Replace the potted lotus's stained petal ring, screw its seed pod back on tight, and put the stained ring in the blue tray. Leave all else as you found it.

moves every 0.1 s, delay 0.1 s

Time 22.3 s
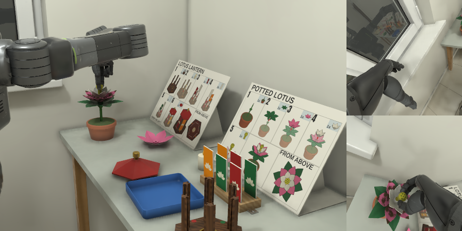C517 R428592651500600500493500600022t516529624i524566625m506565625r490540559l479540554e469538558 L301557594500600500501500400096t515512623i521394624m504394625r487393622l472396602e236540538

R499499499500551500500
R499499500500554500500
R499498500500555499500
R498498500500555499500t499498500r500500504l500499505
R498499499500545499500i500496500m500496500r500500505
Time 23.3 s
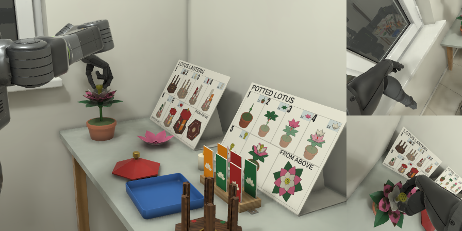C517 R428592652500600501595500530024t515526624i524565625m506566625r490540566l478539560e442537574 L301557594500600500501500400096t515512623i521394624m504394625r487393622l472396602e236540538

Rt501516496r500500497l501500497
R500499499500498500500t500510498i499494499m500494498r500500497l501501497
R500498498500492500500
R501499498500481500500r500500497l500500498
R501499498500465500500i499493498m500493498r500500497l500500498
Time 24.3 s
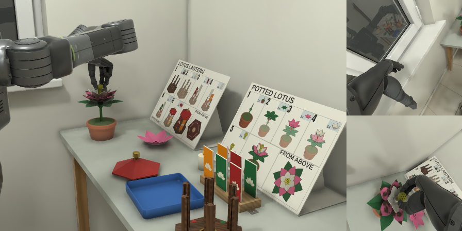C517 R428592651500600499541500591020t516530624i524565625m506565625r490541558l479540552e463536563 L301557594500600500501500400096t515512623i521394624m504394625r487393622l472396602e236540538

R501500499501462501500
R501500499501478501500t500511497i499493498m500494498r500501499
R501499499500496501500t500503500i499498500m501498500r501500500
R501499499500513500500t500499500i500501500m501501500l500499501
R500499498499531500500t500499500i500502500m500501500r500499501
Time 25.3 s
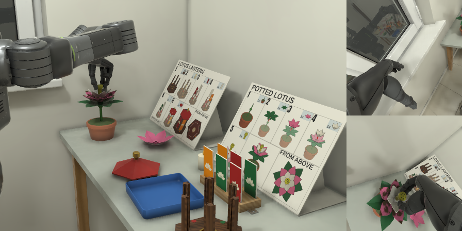C517 R428592651499600500560501580025t516528624i524568625m506568625r491541558l478540552e459536566 L301557594500600500501500400096t515512623i521394624m504394625r487393622l472396602e236540538

R498498499500541499500t499499500i499495500m500495500
R499498499500525499500i500495500
R500499498500506500500t500506499i500497499m500497498r499500501
R500499498500489500500t501515497i499495498m499494497r499500497l500500498
R501499498500469500500t502520494i498492497m499492496
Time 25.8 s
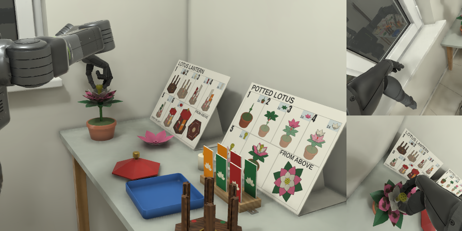C517 R428592651500600500594500535023t515527624i524565626m507565626r490540566l479539559e443537573 L301557594500600500501500400096t515512623i521394624m504394625r487393622l472396602e236540538

R502499498500454500500t501517494m499491496r500500497l501500497
R502499498500447501500t501517494i499489497m500489496r500500497l501501497
R502499498500446501500t500517495
R502499498500445501500r500500497l500500498
R502499499500448500500m500490497r500501497l500500498
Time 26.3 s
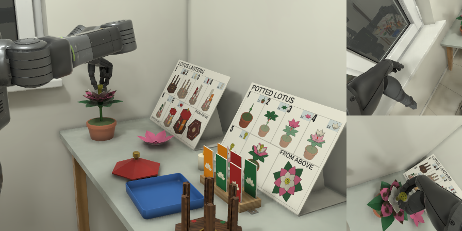C517 R428592651500600500545500589020t516530624i524565625m506565625r490540561l479540555e462536564 L301557594500600500501500400096t515512623i521394624m504394625r487393622l472396602e236540538

R502499499501460500500e516503488
R501499499501474501500t499514496i498492498m500492497r500500498
R501499499500492501500t500506499i499497500m500497499r500499500
R501499499500509500500t500499500i500501500m500501500r500499501l500500501
R500499498500528500500e492498506
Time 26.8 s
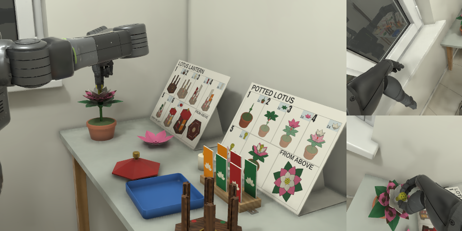C517 R428592651500600500488500599020t516530624i524565625m506565625r490540558l479540553e470538558 L301557594500600500501500400096t515512623i521394624m504394625r487393622l472396602e236540538

R500499498500543500500t500498500i500502500m500502500r500500501
R499499499500552500500
R499498500500554500500m500501499
R499498500500555499500i500500499
R499498500500554499500t499501500i499497500m500498500r500500506l501499506
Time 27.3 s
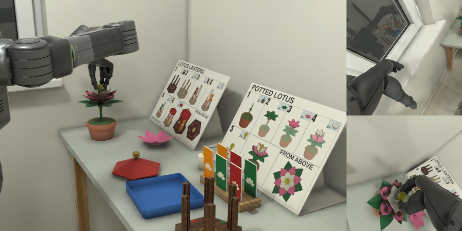C517 R428592651499600500557500582025t516527624i524568626m506568625r490540560l478540554e460536565 L301557594500600500501500400096t515512623i521394624m504394625r487393622l472396602e236540538

R498499499500544499500t499504500i499495500m500496500
R499499499500528500500t499500500m500496500
R500499499499509500500t500503499i500498499m500499499l500500501
R501499498499492500500t502510497i499496498m500496498r500501499l500500498
R501499498500473500500t503518495i499492497m499492497r500500497
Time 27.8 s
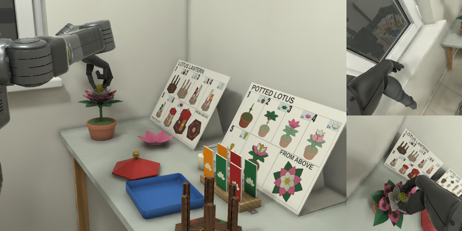C517 R428592652500600500594500534023t514528624i524565626m507566625r490540566l479539560e443537573 L301557594500600500501500400096t515512623i521394624m504394625r487393622l472396602e236540538

R502499498500457500500t502519494i499490497m499491496l501500497
R502499498500447500500i499490497m500491497r500500497
R502500498500445501500m500492497r500500497l501501497
R502499499500445501500r500500497
R501499499500447501500r500500497l500500498
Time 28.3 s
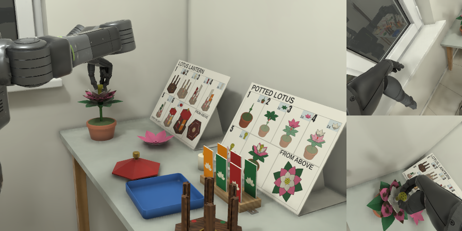C517 R428592651500600500548500588020t516530624i524565625m506565625r490540562l479539556e461536564 L301557594500600500501500400096t515512623i521394624m504394625r487393622l472396602e236540538

R501499499501457500500r500500497l500500498e519502485
R501499499501471501500t500515495m500493497
R501499499500489501500t500507498i499496499m500497499r500501500
R501498499500506501500t500499500i500501500m500501500r500500502l500500501
R500499499500525500500t500499500
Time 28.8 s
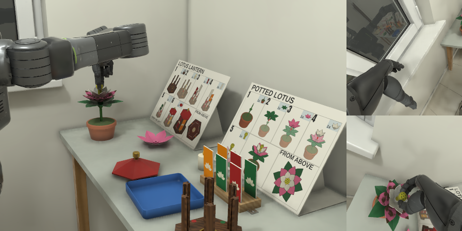C517 R428592651500600500488500599020t516530624i524565625m506565625r491540558l479540553e470537558 L301557594500600500501500400096t515512623i521394624m504394625r487393622l472396602e236540538

R500499499500540500500t500499500i500502500m500501500
R499499499500550500500t500499500m500501500
R499498500500554499500
R498498500500555499500
R498498500500556499500t500498500i499500500r500500502l500500502
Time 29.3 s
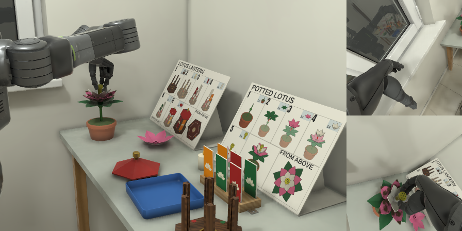C517 R428592651499600500553501585025t516528624i524568625m506567625r491540560l479540554e461535565 L301557594500600500501500400096t515512623i521394624m504394625r487393622l472396602e236540538

R499499499500546499500i499495500m500496500r499500506l500499506
R499499499500531499500
R500499498500513500500t500499500i500495500m500496500
R500499498499496500500t500502500i500500499m500500499
R501499498499477500500t500509498i499497498m500497498r500501498l501501498
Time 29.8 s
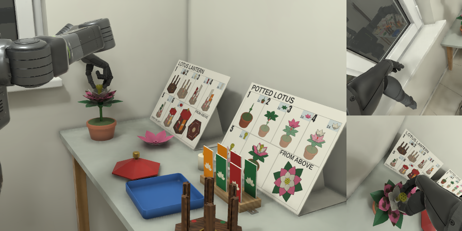C517 R428592652500600501594499534024t515526624i524565626m506565625r490540566l478539560e443536573 L301557594500600500501500400096t515512623i521394624m504394625r487393622l472396602e236540538

R501499498500459500500t501516496i499493498m500494497r500500497
R501499498500448501500t501518495i499491498m500492497l501500497
R501499498500446501500r500500497l501500497
R501499499500445501500i499489497m500491497r500500497
R501499499500446501500r500500497l500500498
